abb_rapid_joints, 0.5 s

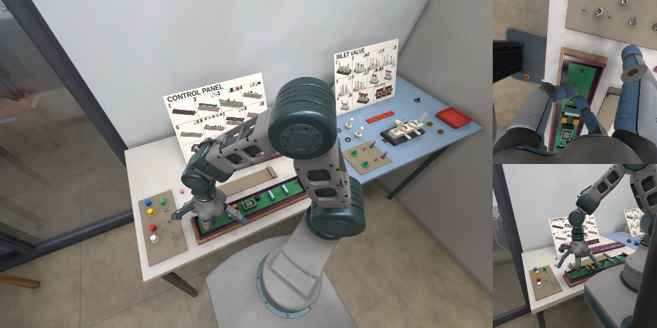R joints 62 -116 20 122 0 38 86, 329 122 74, 0 0 -100, 85 -52 0, 5, tips 0 -12 157, 107 0 150, 0 12 157, -108 0 151. Torso joints 595. Base. Head -23 52. Camera 9 134 759, 56 -24 -79, -39 -92 0
MoveAbsJ [61.8,-116.3,20.5,121.7,-0.1,37.8,85.9], vmax, fine, tool0;
g_MoveTo 5.0;
Set_thumb [0.0,-11.9,157.3];
Set_index [107.3,0.0,150.4];
Set_middle [0.0,12.1,157.1];
Set_ring [-107.9,0.0,150.6];
Set_torso [594.5];
Set_base [0.0,0.0,0.0];
Set_head [-22.7,52.4];

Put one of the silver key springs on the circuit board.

MoveAbsJ [60.9,-116.6,21.9,121.2,-0.1,36.9,87.1], vmax, fine, tool0;
g_MoveTo 0.0;
Set_thumb [0.0,-8.4,155.1];
Set_index [106.9,0.0,150.6];
Set_middle [0.0,6.1,153.7];
Set_ring [-107.8,0.0,150.6];
Set_base [-0.1,0.0,0.0];
Set_head [-22.6,52.4];
